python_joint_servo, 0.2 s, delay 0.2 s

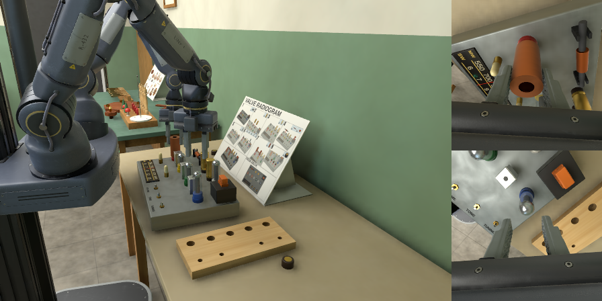R joints -1 30 13 114 -36 48 -21, 407 -149 202, 0 0 -100, 87 -49 0, 38. L joints 5 34 -3 120 -10 29 78, 370 184 127, -6 -24 -97, 97 -25 0, 37. Torso joints 585. Base. Camera 292 -1012 538, 21 91 -35, 97 -22 1
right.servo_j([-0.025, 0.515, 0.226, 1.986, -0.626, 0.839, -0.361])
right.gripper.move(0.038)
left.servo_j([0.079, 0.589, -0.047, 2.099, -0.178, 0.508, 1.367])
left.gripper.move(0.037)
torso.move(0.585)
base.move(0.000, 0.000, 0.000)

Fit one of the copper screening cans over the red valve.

left.servo_j([0.088, 0.608, -0.050, 2.097, -0.180, 0.491, 1.359])
left.gripper.move(0.028)
